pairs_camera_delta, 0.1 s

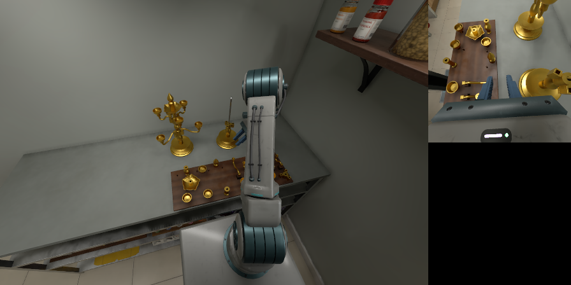R 123 -9 850, -61 63 47, -26 -73 64, 30. Base. Camera 783, 0 -66 -75

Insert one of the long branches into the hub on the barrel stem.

position x=+2 y=+23 z=-11 rotation rx=+0.0 ry=-10.3 rz=-12.2 | base forward=+0 left=+0 turn_left=+0.0
